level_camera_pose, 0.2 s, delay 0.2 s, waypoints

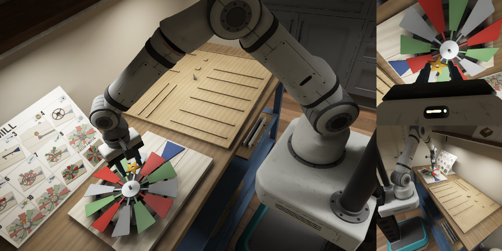R -258 630 486, -1 100 0, -78 -1 -63, 45. Base. Camera 744, -9 70 71, 99 13 0
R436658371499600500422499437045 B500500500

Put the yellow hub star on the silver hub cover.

R432662361499600499422499437036
